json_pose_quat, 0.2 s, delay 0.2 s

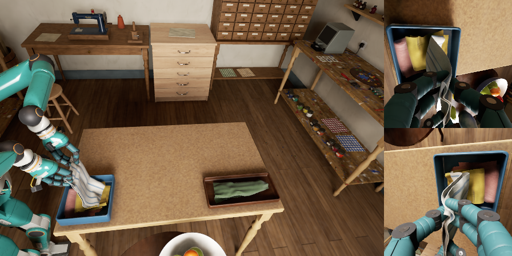R 435 -37 241, 38 16 -91, -92 0 -38, 0, tips 0 -6 146, 12 4 147, -12 5 147. L 438 50 244, 38 -17 -91, 92 2 39, 0, tips 0 6 146, 12 -6 147, -12 -4 148. Base. Camera 791 -560 1000, 13 71 -69, 99 -12 7
{"right": {"position": [0.435, -0.037, 0.241], "rotation": [0.194, -0.703, 0.680, -0.081], "gripper": 0.000, "thumb": [0.000, -0.006, 0.146], "index": [0.012, 0.004, 0.147], "middle": [-0.012, 0.005, 0.147]}, "left": {"position": [0.438, 0.050, 0.244], "rotation": [0.198, 0.696, 0.685, 0.080], "gripper": 0.000, "thumb": [0.000, 0.006, 0.146], "index": [0.012, -0.006, 0.147], "middle": [-0.012, -0.004, 0.148]}, "base": [0.000, 0.000, 0.000]}

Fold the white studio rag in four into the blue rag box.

{"right": {"position": [0.413, -0.037, 0.216], "rotation": [0.169, -0.706, 0.685, -0.062], "thumb": [0.000, 0.017, 0.133], "index": [0.012, -0.014, 0.138], "middle": [-0.012, -0.013, 0.138]}, "left": {"position": [0.416, 0.049, 0.218], "rotation": [0.176, 0.698, 0.692, 0.058], "thumb": [0.000, -0.018, 0.133], "index": [0.012, 0.013, 0.138], "middle": [-0.012, 0.016, 0.137]}}
